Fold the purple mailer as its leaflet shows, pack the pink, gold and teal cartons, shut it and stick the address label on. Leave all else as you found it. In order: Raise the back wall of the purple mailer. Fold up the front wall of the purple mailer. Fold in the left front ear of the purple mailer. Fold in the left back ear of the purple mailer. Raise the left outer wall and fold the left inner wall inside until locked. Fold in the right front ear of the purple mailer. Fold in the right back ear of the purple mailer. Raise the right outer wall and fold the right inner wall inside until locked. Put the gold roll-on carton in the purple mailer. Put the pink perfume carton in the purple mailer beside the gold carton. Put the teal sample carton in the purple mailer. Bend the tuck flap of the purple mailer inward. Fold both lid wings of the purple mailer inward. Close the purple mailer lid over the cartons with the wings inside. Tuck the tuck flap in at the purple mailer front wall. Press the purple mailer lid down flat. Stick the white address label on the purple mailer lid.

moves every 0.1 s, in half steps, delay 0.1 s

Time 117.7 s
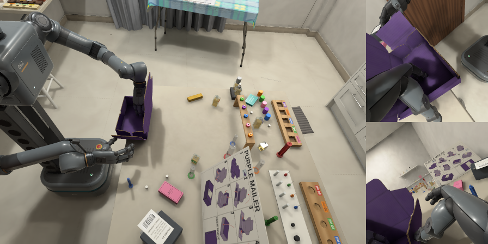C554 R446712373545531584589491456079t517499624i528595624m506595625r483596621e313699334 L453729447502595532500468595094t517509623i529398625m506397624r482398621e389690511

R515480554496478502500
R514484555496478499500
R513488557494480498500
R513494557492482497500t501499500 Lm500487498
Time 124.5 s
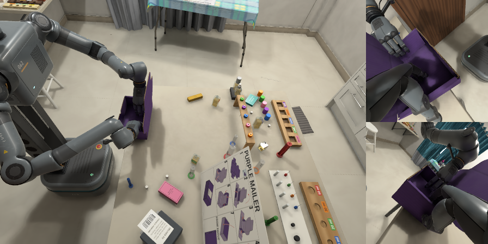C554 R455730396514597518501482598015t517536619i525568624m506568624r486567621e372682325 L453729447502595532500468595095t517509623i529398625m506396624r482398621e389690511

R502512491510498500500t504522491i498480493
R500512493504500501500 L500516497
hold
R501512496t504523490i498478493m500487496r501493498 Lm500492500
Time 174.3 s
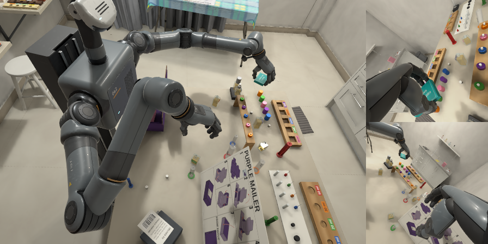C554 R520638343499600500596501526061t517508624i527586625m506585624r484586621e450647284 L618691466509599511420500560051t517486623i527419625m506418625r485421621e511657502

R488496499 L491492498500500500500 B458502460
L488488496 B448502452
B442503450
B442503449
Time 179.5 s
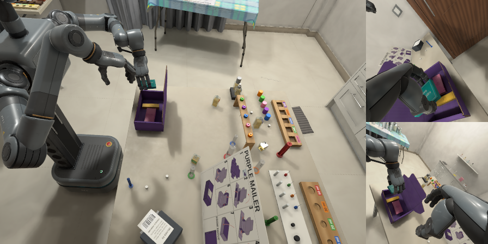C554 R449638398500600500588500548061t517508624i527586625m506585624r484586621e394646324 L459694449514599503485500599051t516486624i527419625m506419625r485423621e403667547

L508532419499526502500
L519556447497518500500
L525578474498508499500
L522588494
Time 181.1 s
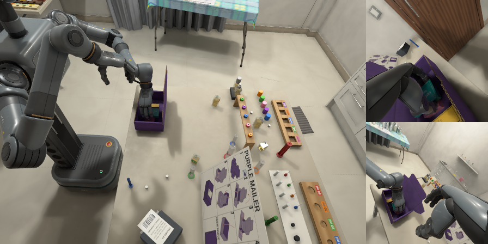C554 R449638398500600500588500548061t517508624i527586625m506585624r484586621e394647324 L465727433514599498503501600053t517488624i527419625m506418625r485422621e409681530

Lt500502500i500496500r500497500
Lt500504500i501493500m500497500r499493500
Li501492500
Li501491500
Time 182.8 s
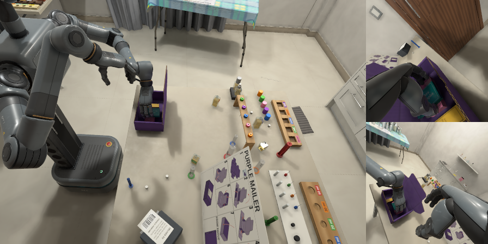C554 R450638397500600500588500548061t517508624i527586625m506585624r484586621e394647324 L465721433514599500502500600066t517493624i528407624m506414624r484414621e410680530

R500500503 L482402501t500499500i500503500m500501500
R509506512501506498500 L476412512i500501500
R520512523504516495500i500499500 L475434526500500500500t500492500i500504500m500502500r500503500
R539518541506528492500 L491470556t500498500i500503500m500502500
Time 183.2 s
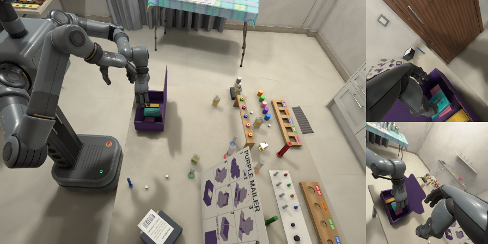C554 R451639399501600501589499545061t517508624i527586625m506585624r484586621e395646324 L461702435514599500503500600063t517492624i527412625m506414625r484414621e412673533

R551526558508536489500 L507504580500500500500t500496500i500503500r500505500
R562532571509538484500t500501500 L523528597500500497500t501484498i499510500m500506499r500504500
R564536575508538479500r500499500 L528540600t500496500i499505500m500505500r500504500
R565536573505534474500t500505500i500497500m500499500 L526550592501500498500t500498500i499505500m500505500r500505500e457492541
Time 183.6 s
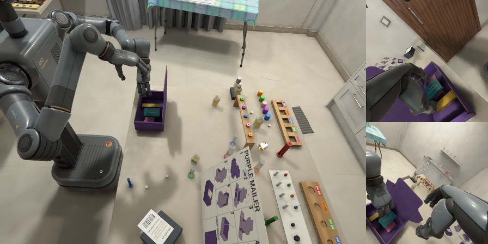C554 R463645412510599505597489520061t517508624i527585625m506585624r484586621e403646330 L463704452516599499502500600046t517481623i527419625m506418624r484419621e405671544

R562536574503530470500t500501500i500499500m500500501 L521556576501500498500t499501501i500505500m500504501r500505500
R562536574501524466500m500499500 L513562547501500498500m500505500r500505500
R564536575500518463500t500499500m500499500r500499500 L505562524t500497500i500505500m500505500r500505500
R564538575499512457500 L502548507t500496500i500505500m500505500r500505500
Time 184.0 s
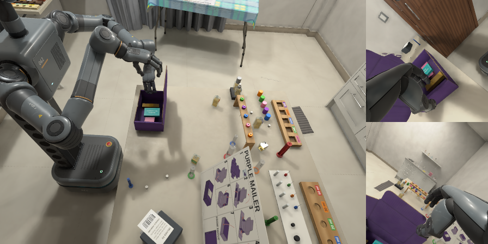C554 R477652428533594501594467500058t517510624i527583625m506585624r484585621e415648343 L467716466517599499502500600040t517481624i526425625m506424625r485424621e397671550

R560542570499506454500 L502532501t500496500i500505500m500505500r500505500
R549548559499500457500 L500518500t500496500i500505500m500505500r500505500
R535556546499498462500e509528529 L498512499t500496500i500505500m500505500r500505500
R520568527499498472500 Lt500495500i500505500m500505500r500504500
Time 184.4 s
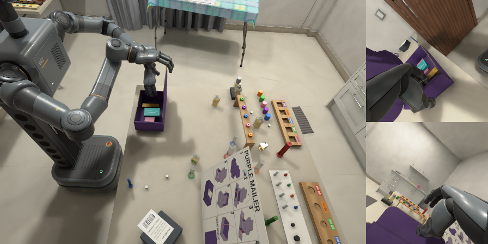C554 R490661441560580498580440497058t517510624i527584625m506584624r484584621e421654355 L467723467517599500502500600030t517477624i526431625m506430625r485431621e396674549

R506576512500498477500r500499500 L498502499t500493500i500505500m500505500r500504500
R500574503500498480500t500505500i500497500m500499500 L498500499t500495500i500505500m500505500r500504500
R498564499501498478500t500502500i500498500m500498500r500498500 Lt500495500i500505500m500505500r500504500
R500544497502500481500t500507500i500496500e493520500 Lt500495500i500505500m500505500r500505500
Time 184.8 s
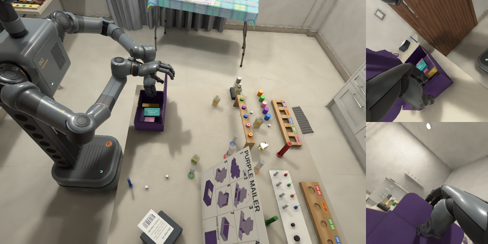C554 R492676444573568498568427499055t517511624i527582625m506584624r484583621e420662357 L467723466517599500502500600018t517471624i525436625m506436625r486436621e396674549

R500528500501500486500t500501500i500498500m500498500r500498500 Lt500495500i500499500m500501500r500504500
R499512502500500487500t500504500i500497500r500498500 Lt500496499i500503499m500501499r501506500
R494508501500500487500t500505500i500496500m500498500r501494500 Lt501486495i499509497m500504498
R492510501500500480500 Lt503475489i499517494m500509496r500504499
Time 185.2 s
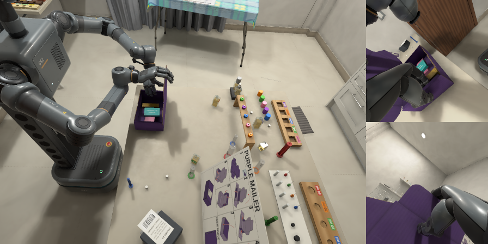C554 R492681444581559498559419498050t517515624i527581625m506582624r484581621e419665357 L467723466517599500502500600010t517465623i525439624m506438624r486440621e396674549

R490512500499500474500 Lt504468484i498521492m500511496r501506498
R491514498499500472500 Lr501507497
R491516498497500470500e500512510 Lt504471485i499518492
R493520500498502469500e502510514 Lt504474488i499517493m500508497r500506498
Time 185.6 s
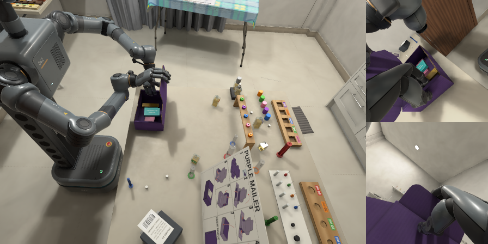C554 R489681444591542499542409499048t517517624i527581624m506581624r485576621e418668358 L467723466517599500502500600004t517462622i525442624m506441624r486441621e396674549

R496522499498502469500 Lt504478490i499514494m500507497r500505498
R496522499498500469500 Lt503482493i499512496m500505498r500504498
R498524499497500470500 Lt503485494i499510496m500504498r500504499
R500524500498502476500 Lt502488496i499508497r500503499
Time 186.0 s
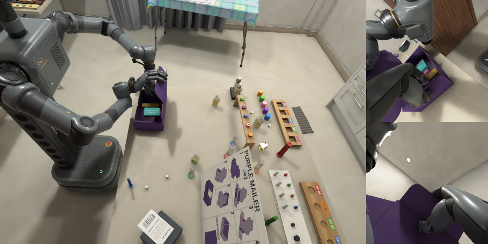C554 R487682444598520499520402499046t517519624i527582624m506580624r485576621e418671361 L467723466517599500503500600004t517462622i525442624m506441624r486441621e396674549

R501522498499502482500t501501499 Lt502490496i499507497m500503499
R501516498500500487500t501502499i499494500m500499500 Lt502490497
R503512500498500493500t500503499i499494500 Lt502489496
R503506500498502496500t500504500i500494500 Lt502486495i499510497m500504498
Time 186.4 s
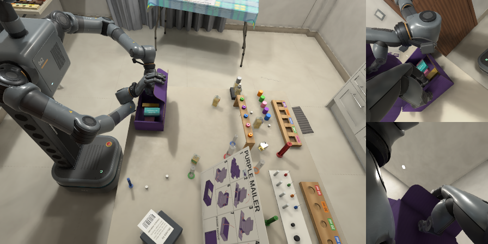C554 R486685444600509498509400499044t517520623i527581624m506580624r485576621e418673364 L467723466517599500503500600005t517463622i525441624m506441624r486441621e396674549

Rt500504500i500494500m500499500 Lt502484494i499510496m500505498r500504499
Rt500508499i499490499m500495499r500496500 Lt502483493i499511496m500506498
Rt500508498i499489499m500494499r500495500
Rt500508498i499489499m500494499r500495500 Lt503483494
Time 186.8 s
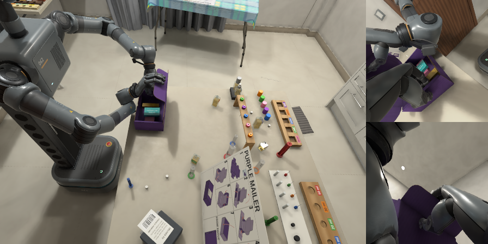C554 R486685444600507498507400500033t517527622i526576624m506577624r485574621e418674364 L467723466517599500502500600005t517462622i525442624m506441624r486441621e396674549

Rt501508498i499491499m500495499r500495500 Lr500505498
Rt501507499i499491499m500495500r500496500
R504504498t501507499i499492499m500495500r500496500 Lt502485495i499510497m500505498r500504498
Rt500507499i499492499m500495500r500497500 Lt502486495i499509497
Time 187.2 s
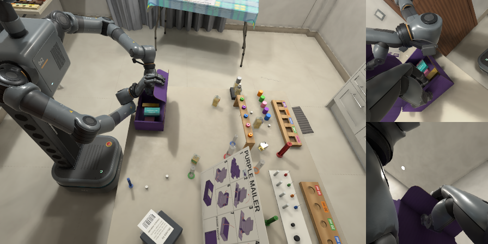C554 R486685444600507498507400500017t518536620i525568623m506571623r485569621e418674364 L467723466517599500503500600005t517462623i525442624m506441624r486441621e396674549

Rt500507498i499491498m500495499r500496500 Lt502488495m500504498r500503499
Rt500507498i499490498m500495499r500496499 Lt502489496i499508497
Rt501507498i499489498m500495500 Lt502490497i499507498m500503499
Rt501506498m500495499r500497499
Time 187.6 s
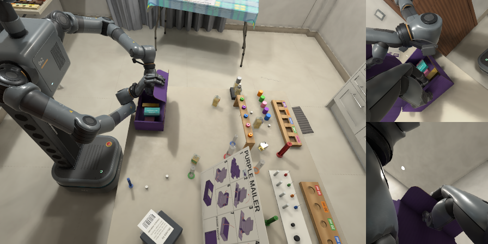C554 R486685444600506498506400500004t518544618i525564623m506565623r486566621e418674364 L467723466517599500503500600005t517463623i525442624m506441624r486441621e396674549

Rt501506498i499489497m500495499 Lt502488496i499508497
Rt500506498i499488497m500495499 Lm500504498
Rt500506498i499487496m500494499r500498500 Lt501495498i500504498m500502499r500502499
R507504498499502504500t501507497 L503500502t500501500i500499500m500499500r500499500
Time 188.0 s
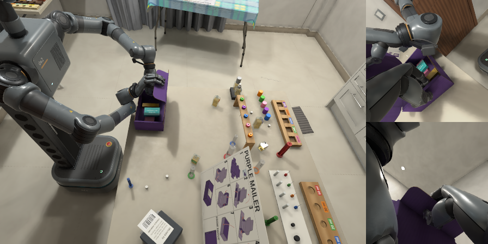C554 R486685444600506498506400500000t519548618i525562624m506563623r486565620e418674364 L467723466517599500502500600005t517463623i525442624m506441624r486441621e396674549

R508502499500500507500t501503499i500494498m500498499r500499500 L506500502
R508500499500500510500t500501500i500499500m500500499 L506500502
R508496499500502510500t500500499i500501500m500501500r500501500 L506500502t500501500i500499500m500499500r500499500
R510494500499502512500t500501500i500499500m500499500r500499500 L509498502i500499500
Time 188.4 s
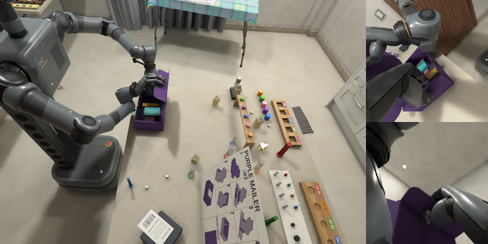C554 R487684444599511498511401500000t519548618i525563624m506563623r486564621e418673363 L468723466517599500502500600008t517464623i525440625m506439625r486440622e396674549

R510492500499500512500t500500499i500499500m500500499r500501500 L509496502t500507500i501493500m500494500r499494499
R507490500500500510500m500500499e505486494 L506492502t500508500i501493500m500493500r499493500
R506490499501500508500t500495500i500504499m500506500r499506500 L503482502i500495500m500495500
R506490499500500510500t499485503i501507499m500506501r500505500 L502468507t500505501i500496500m500496500r500496500
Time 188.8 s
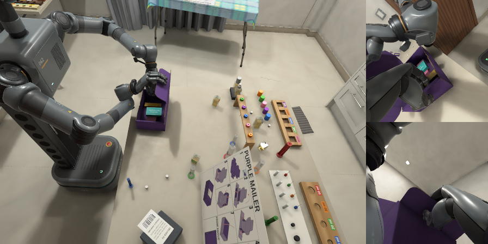C554 R488683445598519498519402500001t518546618i525564624m506563623r486565621e418671362 L469722467517599500502500600021t517471623i525434625m506433625r486434621e397674549

R503486500502500511500t499482504i501508500m500506501r500505500 L501460518500498500500t500506501i500496500m500496500r500496500
R496484502500500513500t499480504i501509500m500505501r500504500 L501456533t500506500i501495500m500494500r500495500
R483478502500500517500t499487503i501509501m500506501r500505500 L500460547499492502500t500505500i500496500
R472470501500500520500t500492502i500504501m500506501 L499464554498482503500t500504500i500496500m500495500r500496500
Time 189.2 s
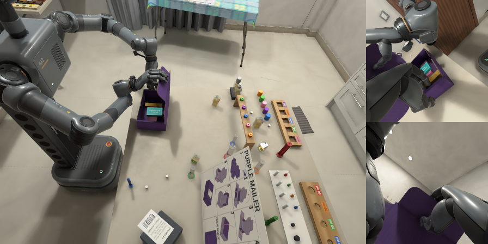C554 R489681444596526498526404499025t517529622i526572624m506570624r485571621e418670360 L470714471517599500501500600030t517476624i526430625m506429625r485429621e396670551

R464466498500500523500t500493501i500503501m500506500r500505500 L497474548495468506500t500504500i500496500r500496500
R462464497501500526500m500504500e499482482 L497482530494452508500t500507500i501493500m500494500r499493500
R470468487505498526500t500493500i500504500m500505500r500505500 L498486519493442510500
R480472473514498528500t500493500i500504500m500505500r499506500 L499488514489440512500t500501500i500501500m500500499r500500499
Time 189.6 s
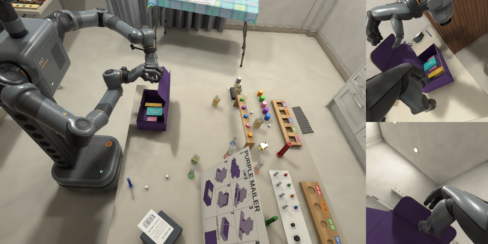C554 R481673444589545499545411499043t517519623i526578625m506578624r485577621e418667356 L469708481512599500473503596044t517483624i526423625m506423625r485423621e389665557

R495480454523496530500t500494500 L500488513486440509500t500502500i500498500m500498500r500498500
R507488438530494530500t500499500i500499500m500499500r500500501 L503488512482440507500t500502500
R514496428536494529500t500498500i500501500m500501500r500501500e449486425 L505488514478440506500
R517502423539496529500t500498500r500501500e443482425 L505488514475440506500t500501500i500499500m500501500r500500499
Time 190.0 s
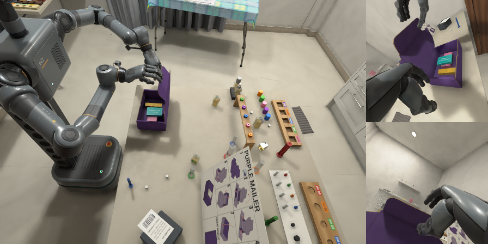C554 R480671434577563513564425485051t517513623i527581625m506581624r484581621e412665345 L470705484506600492433510574049t517486624i527421625m506420625r484420621e382664561

R517508423541498525500e437482428 L506490515474442505500t500501500i500499500m500499500r500499500
R517512423542498524500 L510490517470444503500t500501500r500499500
R517518423543500522500 L512490517466446502500
R517524423544500521500 L514490515463448500500
